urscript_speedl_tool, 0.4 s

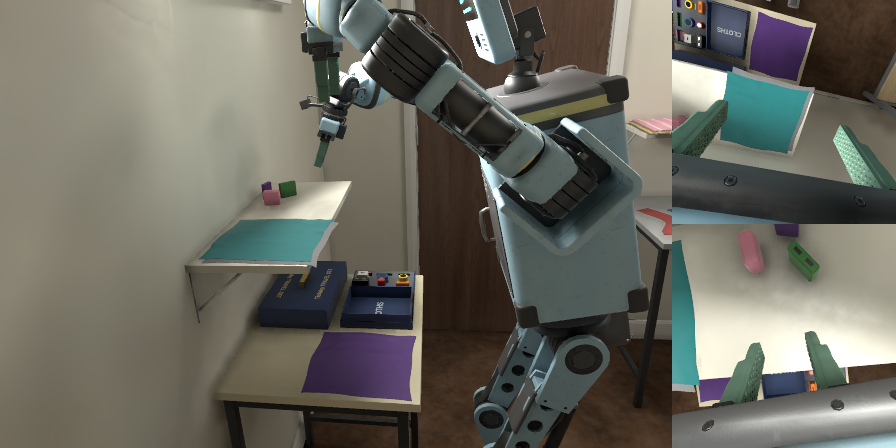R -69 307 1335, -37 93 2, 8 1 100, 43. L -19 94 993, 0 100 0, -17 0 -99, 110. Base. Camera 751, -3 35 94, 100 8 0

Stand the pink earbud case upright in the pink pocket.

speedl(in_tool([0.196, -0.042, 0.073, 0.02, 0.01, -0.04]), a=5) # right
rq_move(155) # right
speedl(in_tool([0.000, 0.000, 0.000, 0.00, 0.00, 0.00]), a=5) # left
rq_move(0) # left
set_base([0.000, 0.000, 0.000])
